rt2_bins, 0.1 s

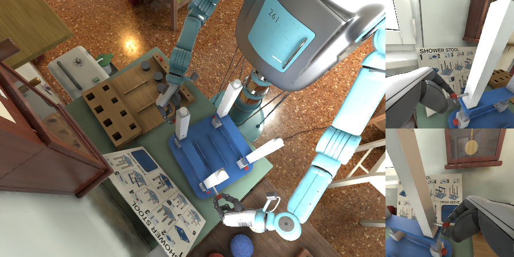R 531 -28 957, 11 70 -71, 99 -16 0, 3, tips 14 34 124, 16 59 125, 6 45 63. L 575 296 958, -10 -72 -69, -99 13 0, 2, tips 14 -35 124, 16 -60 125, 7 -45 63. Base. Camera 698 213 1732, -25 -21 -95, -78 62 7

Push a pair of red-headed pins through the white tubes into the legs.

0 128 132 128 128 128 128 255 128 128 128 128 128 128 128 128 128 127 123 127 128 128 128 255 128 128 128 128 128 128 128 128 128 128 128 128
